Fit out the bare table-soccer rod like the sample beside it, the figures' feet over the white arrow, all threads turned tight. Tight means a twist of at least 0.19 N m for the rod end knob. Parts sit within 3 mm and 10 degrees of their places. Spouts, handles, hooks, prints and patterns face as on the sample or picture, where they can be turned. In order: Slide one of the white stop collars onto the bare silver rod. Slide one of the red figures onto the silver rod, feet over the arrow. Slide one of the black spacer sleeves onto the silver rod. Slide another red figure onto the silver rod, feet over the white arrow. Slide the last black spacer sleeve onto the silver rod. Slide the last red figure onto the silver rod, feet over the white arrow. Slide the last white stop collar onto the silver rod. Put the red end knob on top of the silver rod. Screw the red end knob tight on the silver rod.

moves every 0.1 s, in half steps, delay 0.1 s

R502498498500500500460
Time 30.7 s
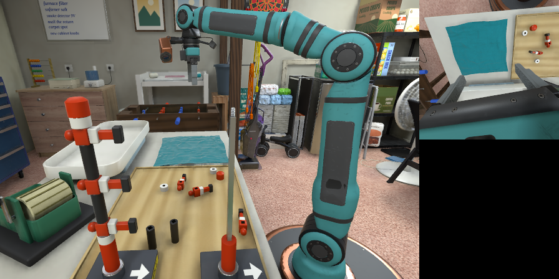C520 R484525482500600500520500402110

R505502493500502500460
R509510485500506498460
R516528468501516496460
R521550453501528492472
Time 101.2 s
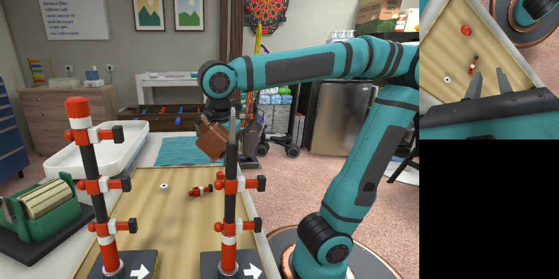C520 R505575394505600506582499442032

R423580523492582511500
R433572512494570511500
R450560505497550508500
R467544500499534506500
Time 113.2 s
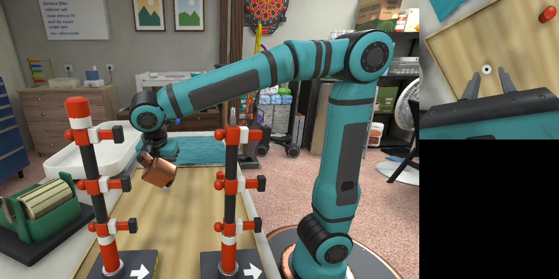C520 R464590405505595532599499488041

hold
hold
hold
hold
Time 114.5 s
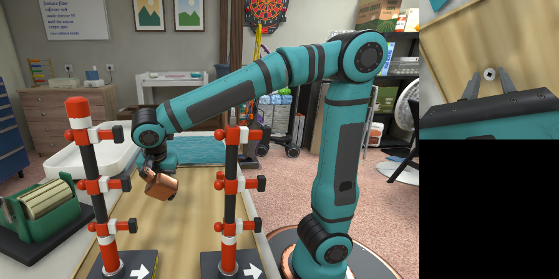C520 R463600406503595532599500489041

hold
hold
R502498498500500500492
hold
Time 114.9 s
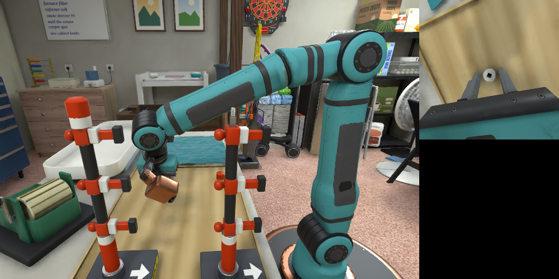C520 R463600406503595532599500489037

R500498498500500500492
R500498500500500500492
R500498500500500500492
R502498500500500500492
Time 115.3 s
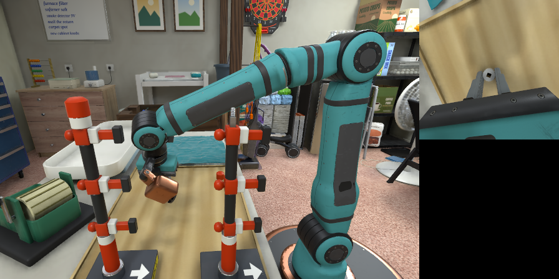C520 R463600406503595532599500489026

hold
R502498500500500500492
hold
R502498500
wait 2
R506486499500498500500
R511472496500494500500
R522444490500486500500
R536416482500478500500
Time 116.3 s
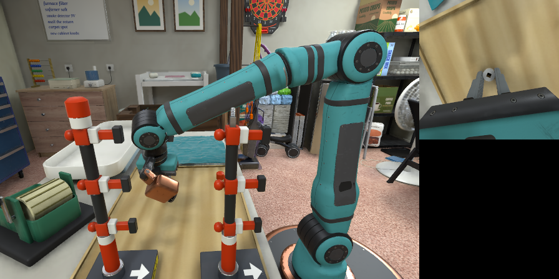C520 R464599405503595532600500491025

R554388473500470500500
R569370464500462500500
R577360455500458500500
R582358448500454500500
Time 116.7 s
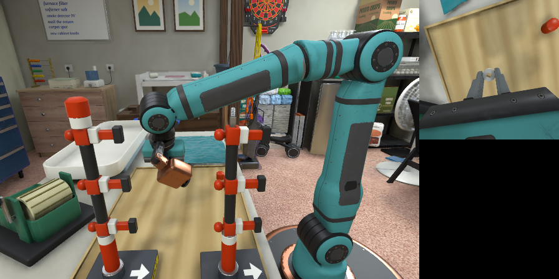C520 R471583401498595532600500507025

R583358442500454500500
R584360438500456500500
R583360431500456500500
R582364425500458500500
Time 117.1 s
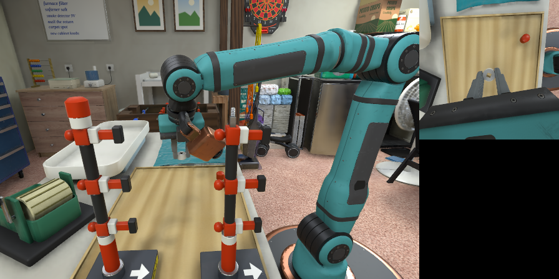C520 R483562392490595531595500530025

R580368417500460500500
R579370408500462500500
R573374399500466500500
R568380390500470500500
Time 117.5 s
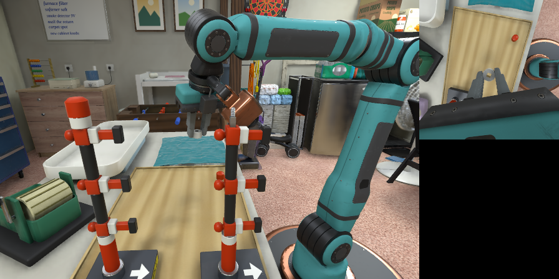C520 R497539378483594528586500551025

R557390382500476500500
R550398377498482500500
R542408367
R533416358498494498500
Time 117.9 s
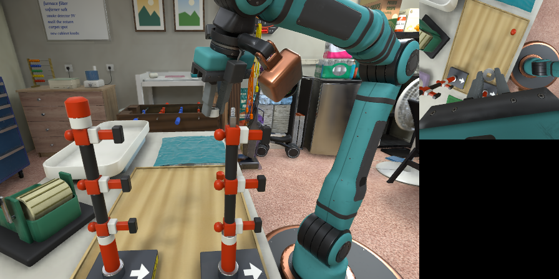C520 R504525363480594526580500560025

R525428348
R517440345
R511460356
R510478376
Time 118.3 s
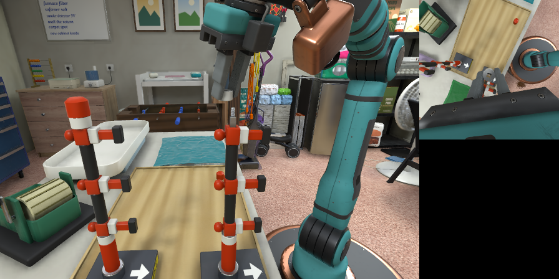C520 R508513338480595526579500562025

R508496408
R507506438
R506508467
hold
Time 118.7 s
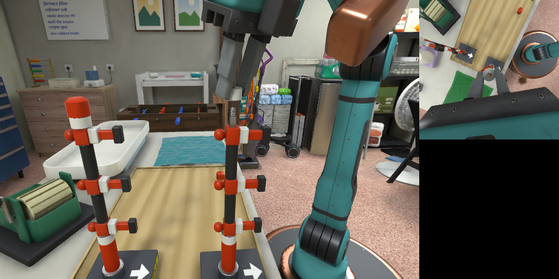C520 R508513326480595526579500562025

hold
hold
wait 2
R500502502
R500506502
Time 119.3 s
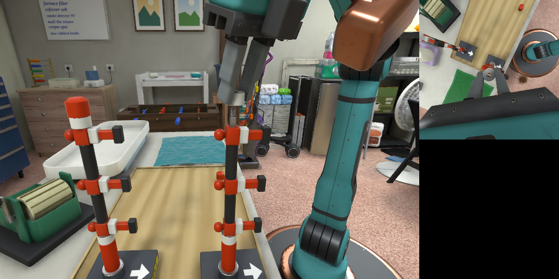C520 R509514325480595526579500561025

R500510502
R500512502
R502514502
R502514502
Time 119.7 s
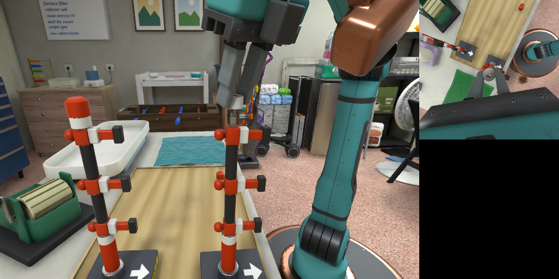C520 R508516325480595526579500561025

R502514502
R502512502
R502512502
R502512502
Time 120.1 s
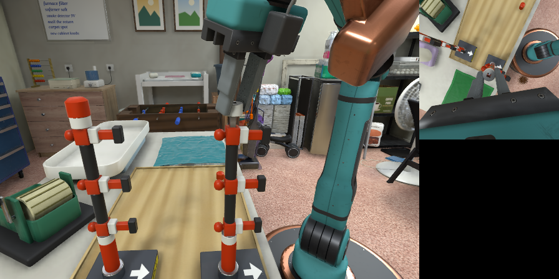C520 R508518325480595526579500561025

R502514502
R502514502
R502514502
R502512500
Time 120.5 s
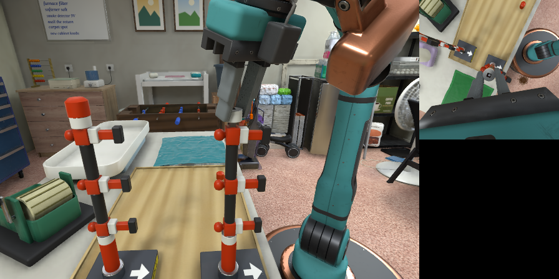C520 R508520325480595526579500561025

R502508500
R502504500500500502515
hold
hold
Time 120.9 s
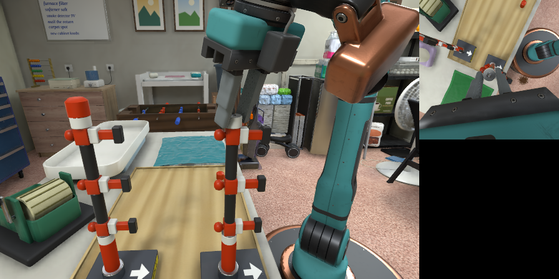C520 R508522325480595526579500561040

hold
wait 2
R511494494
R519488483
R533482471
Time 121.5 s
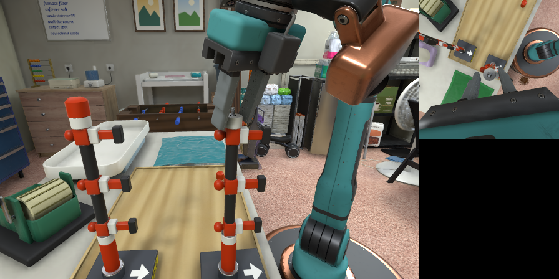C520 R509522325480594526579500561040

R542476467
R556470481498500498500
R566466508495500495503
R570472553491498492500
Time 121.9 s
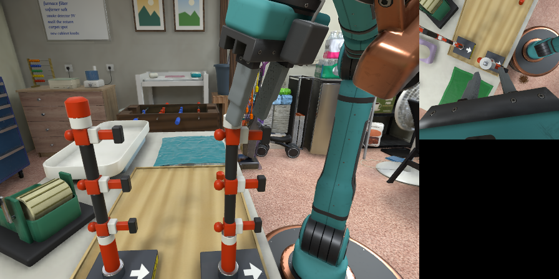C520 R516518320480595525579500562043

R564486597489498492500
R549510635488496490500
R531534656488496490500
R514556663488498490500
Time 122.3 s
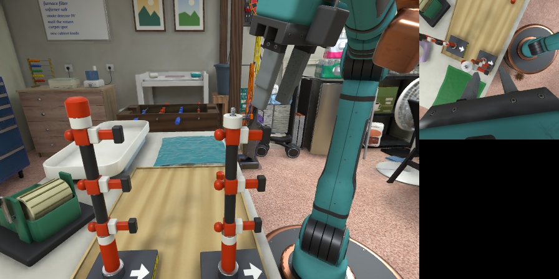C520 R524517334484597520578500563043

R502572663488498490500
R491586657489498492500
R484592649491498492500
R479600642493498495500
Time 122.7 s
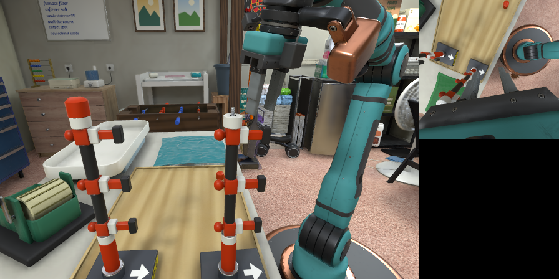C520 R524528358489598513577500564043

R474604638493498495500
R472610635493498495500
R468616634493498495500
R466620632495498493500
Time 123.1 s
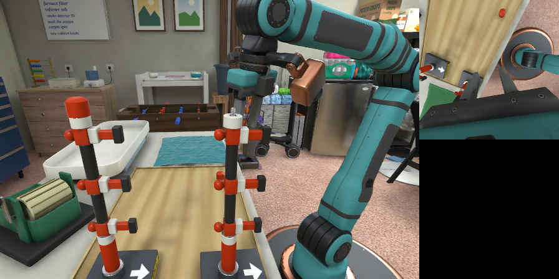C520 R520544378492599509576500565043

R466624632495500493500
R465628630495500493500
R467632628495500495500
R470632625495498495500
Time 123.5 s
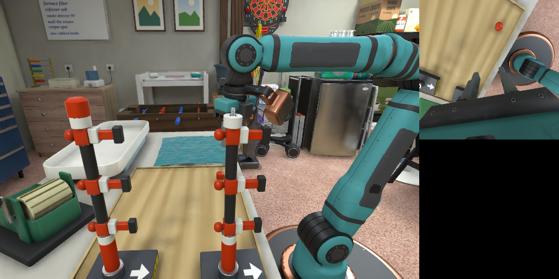C520 R515562398496600505576500565043

R473632619495498495500
R479620606495498495500
R486606593497498495500
R492582570
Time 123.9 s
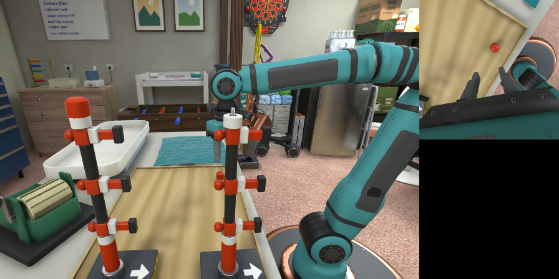C520 R511582415499600501575501566043

R498560548498500498500
R499536528
hold
hold
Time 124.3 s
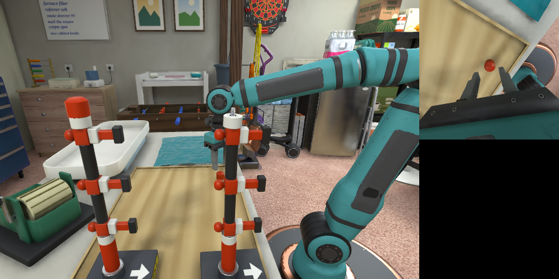C520 R510591422500600500575500566043

hold
hold
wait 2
R500504498
R500510498
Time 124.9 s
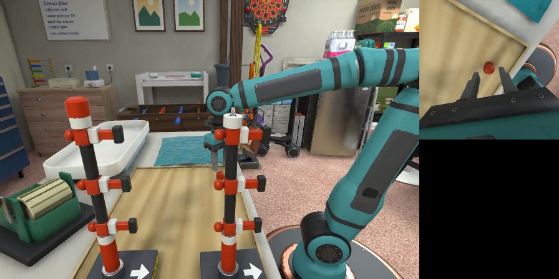C520 R510592423500600500575500566043

R500524498
R502534500
R502540500
R502540500
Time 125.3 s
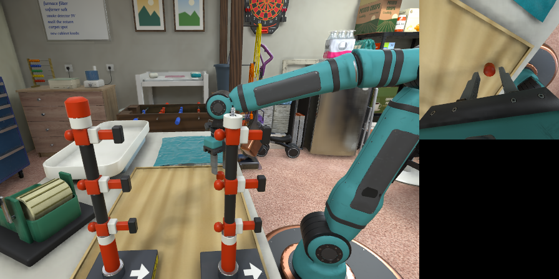C520 R510597423500600500575500566043

R502532500
R502522500
R502512500
hold
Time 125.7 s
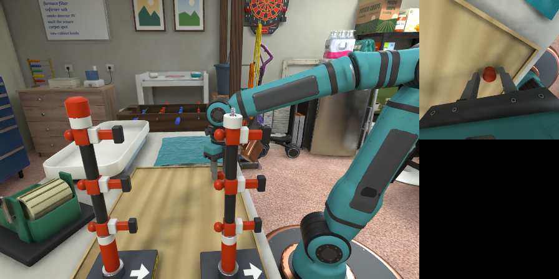C520 R510601423500600500575500566043

hold
hold
R502498500500500500492
hold
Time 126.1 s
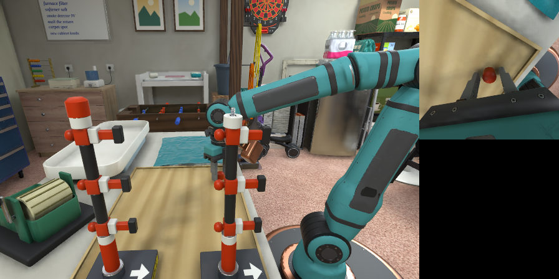C520 R510601423500600500575500566035

R502498500500500500492
hold
R502498500500500500492
hold
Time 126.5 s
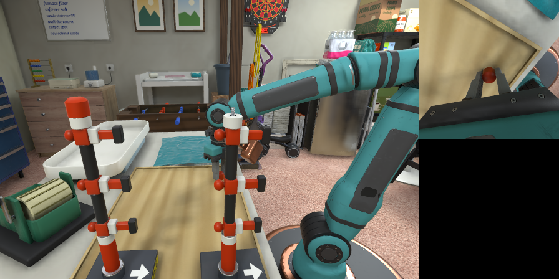C520 R510601423500600500575500566027

R502498500500500500492
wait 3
R501486492500496500500
R503472480500492500500
R506448456500480500500
R508426432500470500500
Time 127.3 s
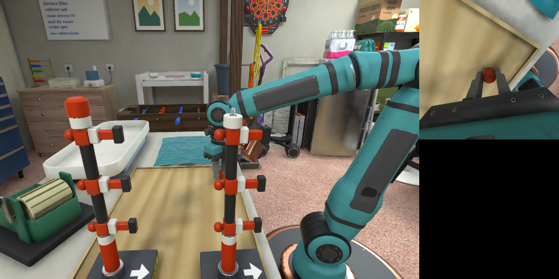C520 R510597419500600500571500570027

R509402406500458500500
R510386388500452500500
R509374378498446502500
R510370374498444500500
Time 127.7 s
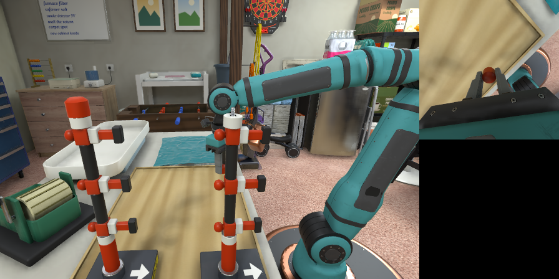C520 R511580403500600501552499585027

R509366372498444500500
R508364373498446500500
R506362373498446500500
R504362375498446500500
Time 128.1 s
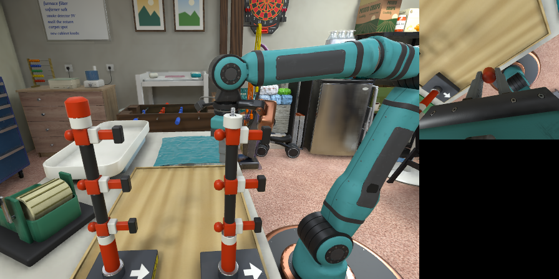C520 R512563387500600501530499595027

R502360374498446500500
R500360374498448500500
R498362374498450500500
R496362371498450500500
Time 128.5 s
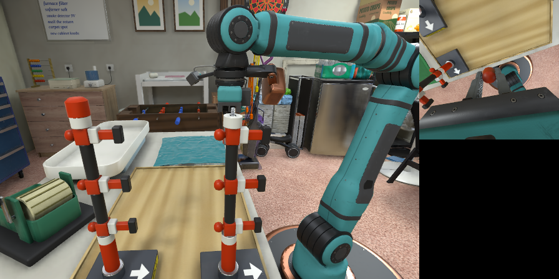C520 R512542368500600501503499600027

R495366369498450500500
R495378377498452500500
R496412410498466500500
R499450447498480500500
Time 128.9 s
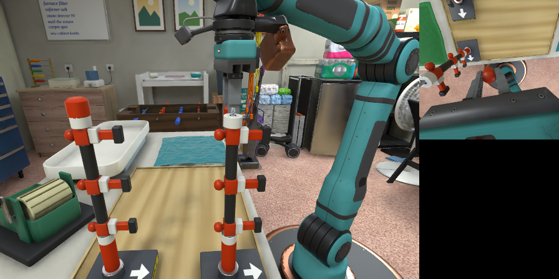C520 R510523349500600500477500597027

hold
hold
hold
hold
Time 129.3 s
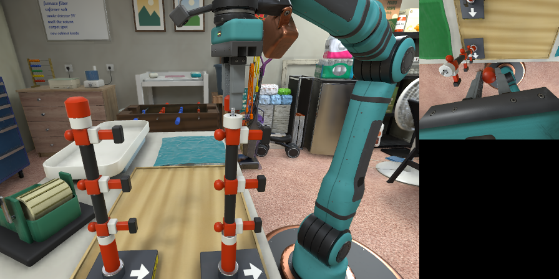C520 R510521347500600500475500597027

R501490496500506500500
R502480490500514500500
R499462471500522500500
R498450453500528500500
R494446428500526500500
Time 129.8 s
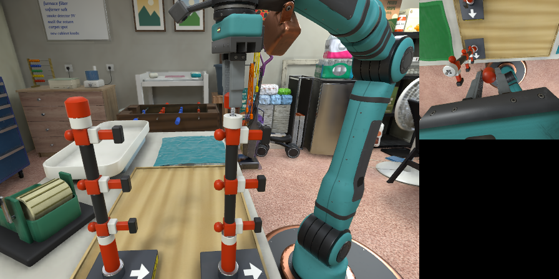C520 R510517344500600500484500599027

R496454410500520500500
R494474406500512500500
R497492414
R497508435
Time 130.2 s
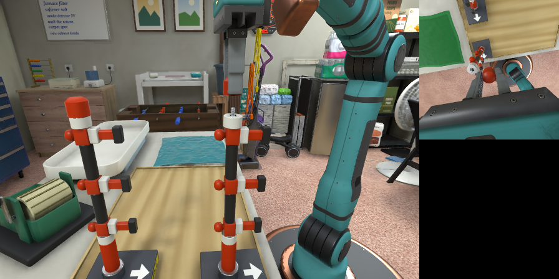C520 R509512332500600501493499600027

R499512457
R500510478
R502506490
hold
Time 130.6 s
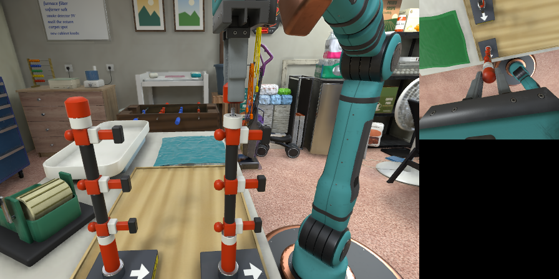C520 R509514325500600500493500600027

hold
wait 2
R502500502500502500500
R501504504
R501508504
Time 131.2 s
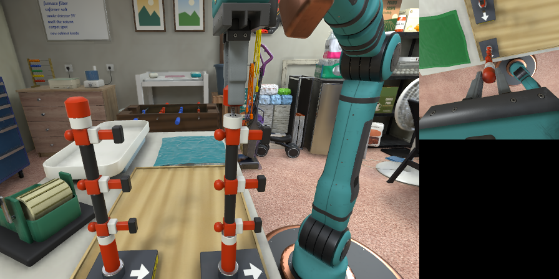C520 R508515325500600500494500600027

R501510504
R502512502
R502512502
R502496502
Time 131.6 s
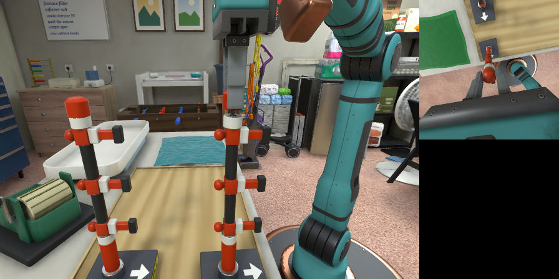C520 R508516325500600500494500600027

hold
hold
hold
hold
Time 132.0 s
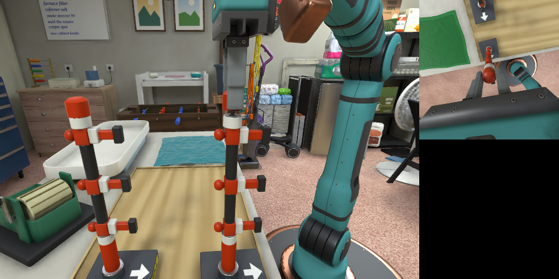C520 R508516325500600500494500600027

hold
R502500500
R502502500
hold
R502502502
hold
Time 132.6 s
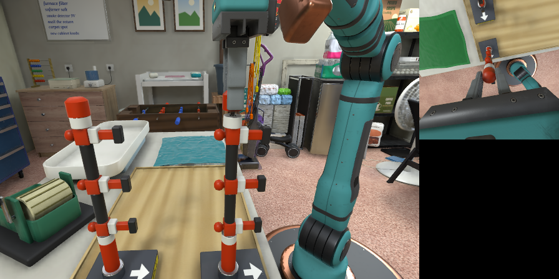C520 R508516325500600500494500600027

hold
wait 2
R504502501
R504508501498500502500
R504512501
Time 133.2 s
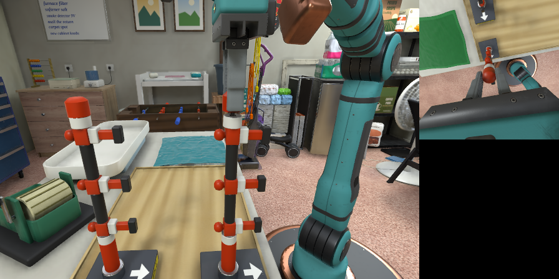C520 R508517325500600500494500600027

R502512500
R502510500
R502498500
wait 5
R502500500500500500490
R502502500
hold
R502502500500502500500
R502502500500514500500
R502502500500532500500
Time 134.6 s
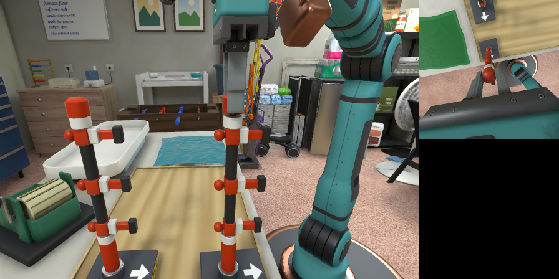C520 R508517325500600500495500600027

R502502500500564500500
R502502500500594500500
R502502500500622500500
R502502500500634500500
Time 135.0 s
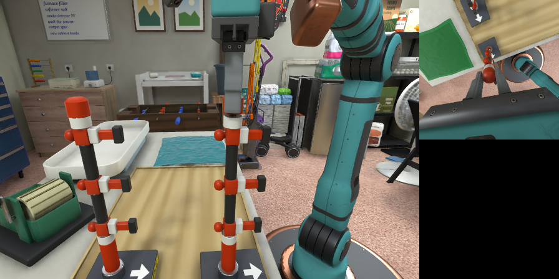C520 R508517325500600500526500596027

R502502500500618500500
R502502500500592500500
R502502500500570500500
R502502500500558500500
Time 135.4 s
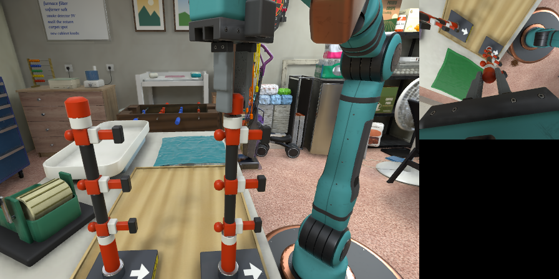C520 R508517325500600500575500566027

R502502500500554500500
R502502500500556500500
R504502501500580500500
R504502501500604500500
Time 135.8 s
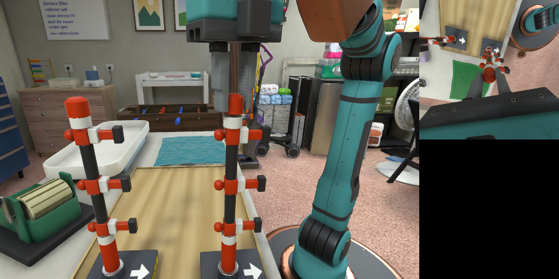C520 R508517325500600500593500537027

R504502501500604500500
R504502501500588500500
R504502501500568500500
R502502500500558500500
